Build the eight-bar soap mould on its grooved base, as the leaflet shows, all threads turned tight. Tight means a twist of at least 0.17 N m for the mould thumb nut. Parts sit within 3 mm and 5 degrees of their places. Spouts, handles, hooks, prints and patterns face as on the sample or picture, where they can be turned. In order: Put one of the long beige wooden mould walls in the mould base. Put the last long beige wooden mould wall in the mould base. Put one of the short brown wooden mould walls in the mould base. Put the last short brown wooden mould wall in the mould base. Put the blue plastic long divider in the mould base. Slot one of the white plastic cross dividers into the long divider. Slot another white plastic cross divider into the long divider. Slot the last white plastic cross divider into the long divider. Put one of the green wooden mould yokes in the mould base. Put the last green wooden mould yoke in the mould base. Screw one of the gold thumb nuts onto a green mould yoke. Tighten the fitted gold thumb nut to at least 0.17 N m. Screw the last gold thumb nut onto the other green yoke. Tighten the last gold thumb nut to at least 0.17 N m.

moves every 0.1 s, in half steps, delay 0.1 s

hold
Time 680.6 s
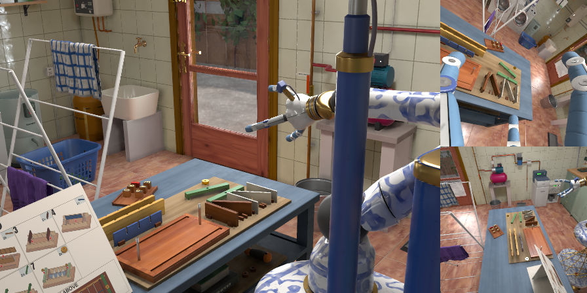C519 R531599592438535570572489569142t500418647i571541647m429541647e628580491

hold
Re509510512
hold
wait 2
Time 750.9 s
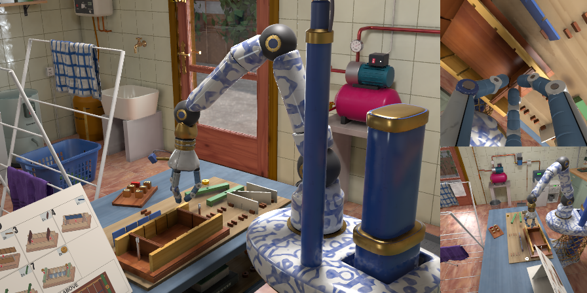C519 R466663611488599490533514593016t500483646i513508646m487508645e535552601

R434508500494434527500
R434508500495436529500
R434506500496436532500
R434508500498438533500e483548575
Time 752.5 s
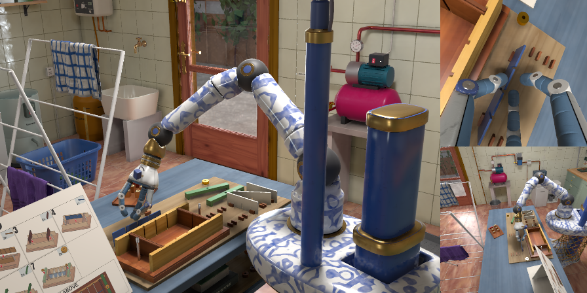C519 R430675610466584459424501565022t500481647i516510646m484509646e521579636

hold
R502506501
R503514499
R503522499
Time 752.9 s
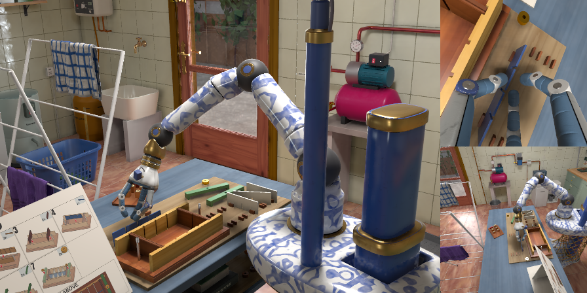C519 R431676610465584459424501565022t500481647i516510646m484509646e521580636

R503528499
R502528501
R502526501t500503500i498499500m502499500
R502520501t500506500i496498500m504498500
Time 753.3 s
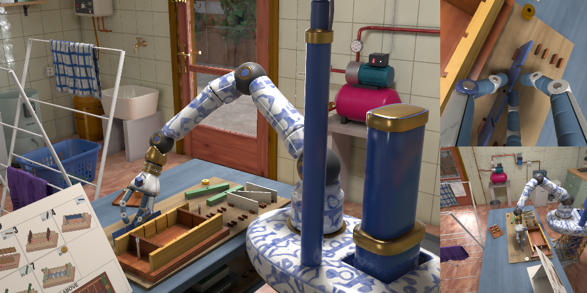C519 R431682610466584459424501565022t500481647i516510646m484509646e520582637

R500512500
Rt500506500i496498500m504498500
Rt500506500i496497500m504498500
Rt500506500i496497500m504498500
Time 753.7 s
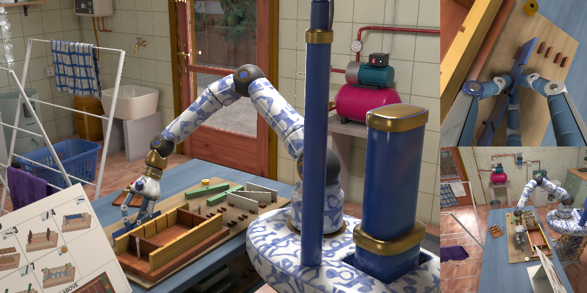C519 R431684610466584459424501565011t500488647i512508647m488507646e519584638

Rt500500499i496497500m504498500
Ri495497500m504497500
Ri494496499m500499500
Ri494496499
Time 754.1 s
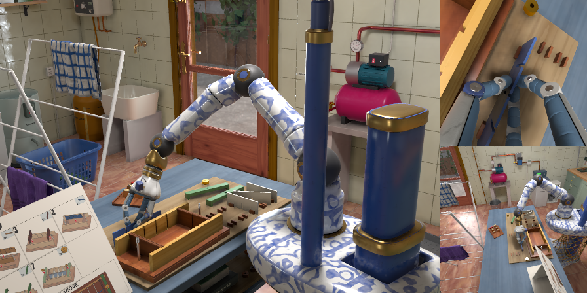C519 R431684610466584459424501565006t500488647i509506648m492505647e519584638

Rt500505498i495496496m505497497
Rt500512494i487492490m514492491
Rt500518490i481488484m521488485
Rt500519489i479487483m521487484
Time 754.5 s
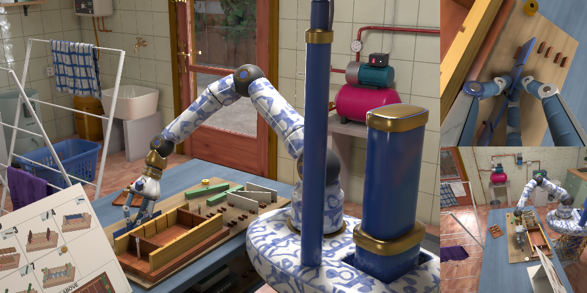C519 R431684610466584459424501565001t500489646i505504646m493504645e519584638

R500500500t500518490i480488485m520488485
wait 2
R500494500
R500486500
R500476500
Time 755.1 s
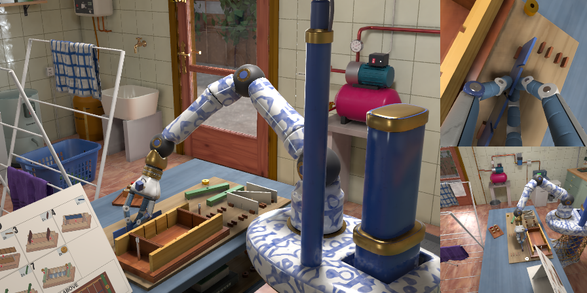C519 R431684609466584459424501565000t500490646i505504645m494504645e519584638

R500472500
R500474500
R500482500
R499490502
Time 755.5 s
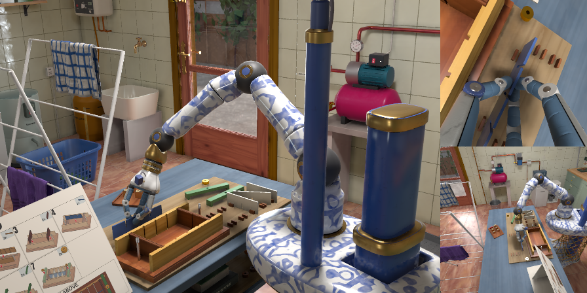C519 R431679609465584459424500565000t500490646i505504645m494504645e521581636

hold
hold
hold
R503494499
R504486497
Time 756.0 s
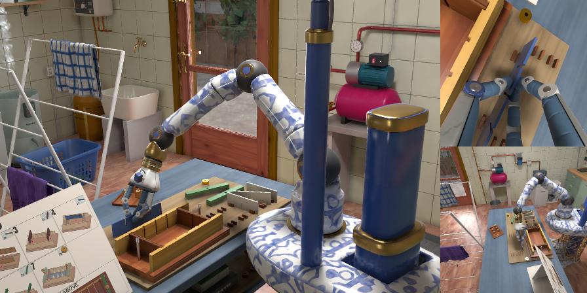C519 R431678610466584459424501565000t500490646i505504645m494504645e521580636

R512474491
R520466484
R534454473501498498500
R543444464
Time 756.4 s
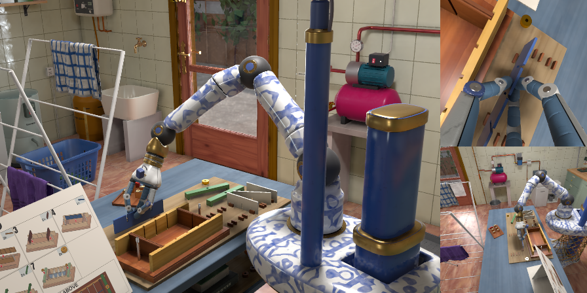C519 R433673608465584459424500565000t500490646i505504645m494504645e524576634

R555440455500496500500
R563440448
R563444448502496501500
R561452449e559454460
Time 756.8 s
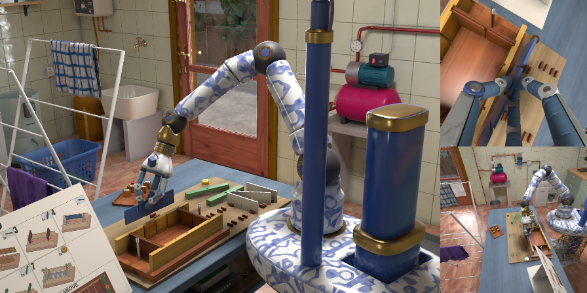C519 R444661599466585459423500564000t500490646i505504645m494504645e534565627

R551474458500496500500
R541494468
R529516477
R518532485
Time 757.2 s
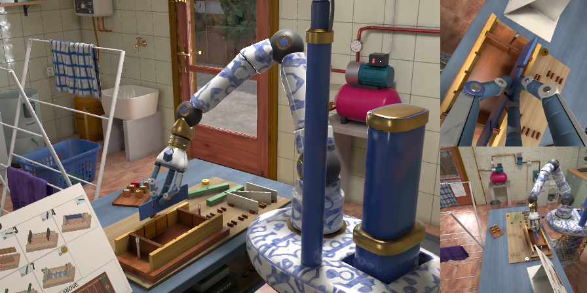C519 R455655591466585460422499562000t500490646i505504645m494504645e544557620

R510542494498498499500
R504542497
R500530500
R500518500
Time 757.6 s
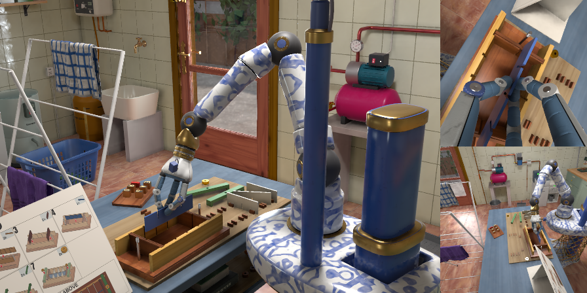C519 R458663588467585458421500562000t500490646i505504645m494504645e542560624

R502508501
hold
R500500500
hold
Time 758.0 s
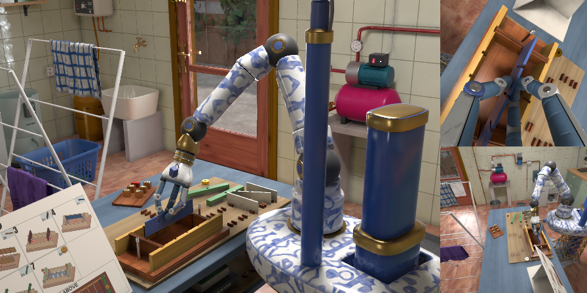C519 R458666588467585459421499562000t500490646i505504645m494504645e541561625

hold
R500500500
R500502500503500499500
R500506500
R500506500
R502506501
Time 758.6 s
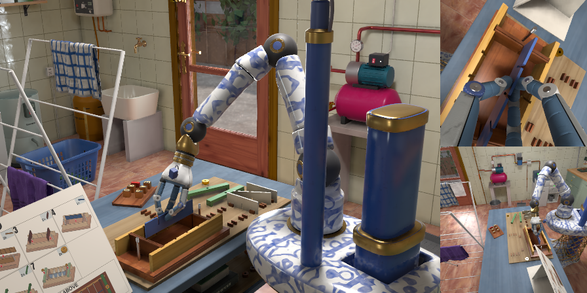C519 R458667588467585460421499562000t500490646i505504645m494504645e540560624

R502506501
R501506498
R500506500
R500506500
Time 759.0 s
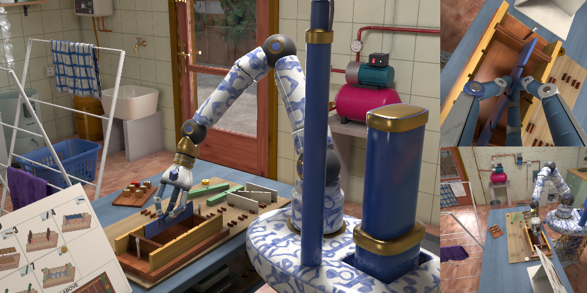C519 R458668588467585460421499562000t500490646i505504645m494504645e539561625

R500504500
hold
hold
R500504500
R500508500
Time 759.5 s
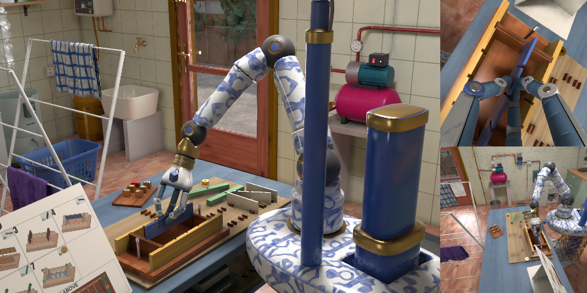C519 R458669588467585460421499562000t500490646i505504645m494504645e539562625

R500514500
R500520500
R500524500
R500524500
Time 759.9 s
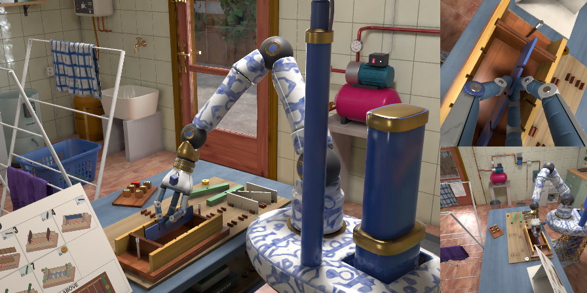C519 R458672588467585459421499562000t500490646i505504645m494504645e537563626

R502524501
R502522501
R500520500
R500516500
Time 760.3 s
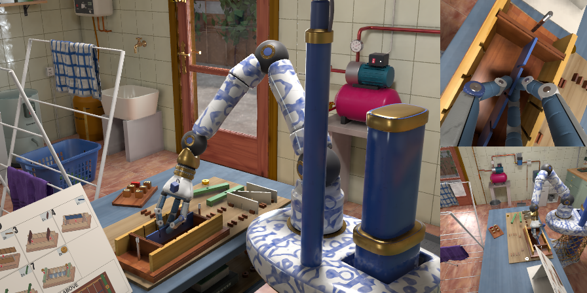C519 R458677589467585459421499562000t500490646i505504645m494504645e534566629

R500510500
hold
R500502500
hold
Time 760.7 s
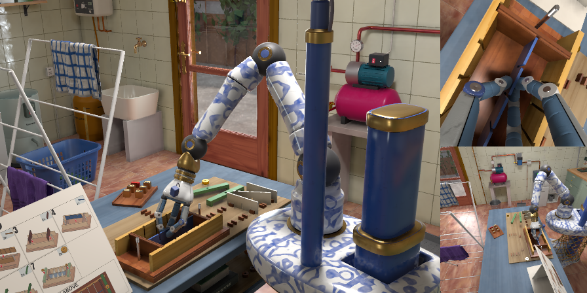C519 R458679588467585460421499562000t500490646i505504645m494504645e533567630

hold
R500500500
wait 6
Ri481487484m519488485
Rt500516491i482488485m518489486
Rt500508496i492494494m508494494
Rt500499500i502500500m498500500
Ri503500500m497500500
R500500500t500499500i504501500m496501500
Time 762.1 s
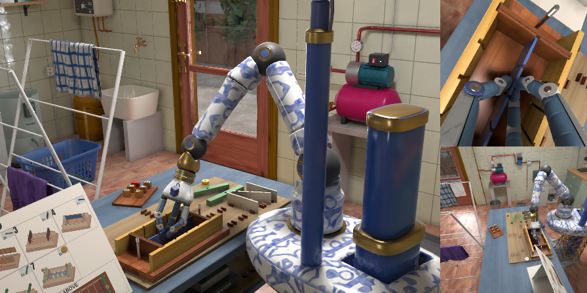C519 R458679589467585460421499562002t500489646i506504646m494504645e533567630

Rt500499500m496501500
Rt500497499i504501500m496501500
Rt500494500i508503501m494503501
Ri506503501
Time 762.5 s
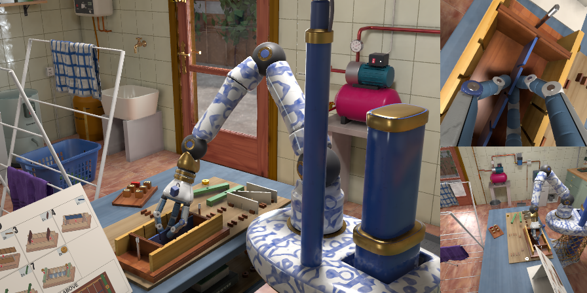C519 R458679589467585460421499562008t500486646i509506645m490506645e533567630

Rt500498500m496502501
Rt500501500m498501501
Rt500501500
hold
Rm501500500
Rm501500500
hold
R500498500
R500496500t500499500i501501500m499501500
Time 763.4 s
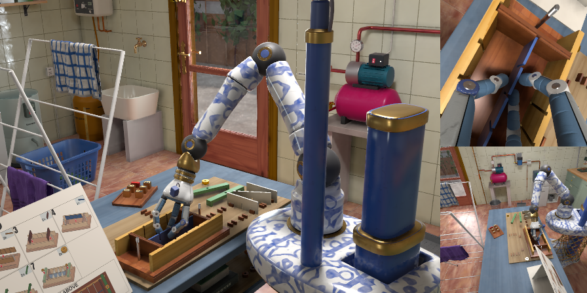C519 R458679589467585460421499562019t500483646i515509646m485509646e533567630

R500486500t500498500
R500474500
R500460500
R500448500m499500500
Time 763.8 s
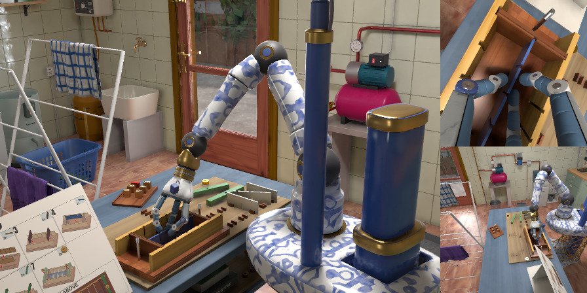C519 R458676589467585460421499562021t500481646i516509646m484509646e534565628

R505442507499504497500
R511446513498508495500
R520456525499512490500
R530468537498516487500
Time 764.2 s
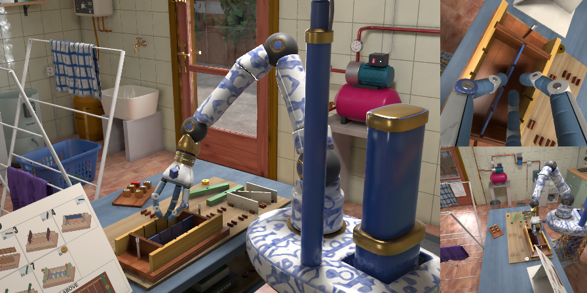C519 R459665590468586461423500564022t500481646i516509646m484509646e541559623

R539482549497522485500
R546496560499528481500
R551504565498532478500
R552506566498534478500
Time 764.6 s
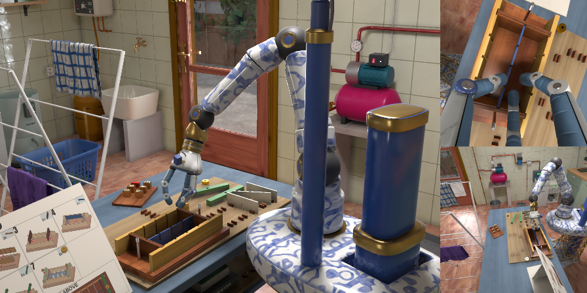C519 R467661600471589464435509575022t500481646i516509646m483509646e548554617

R552506566500534479500
R554506567502532480500
R552504566502532480500
R552504566502534480500
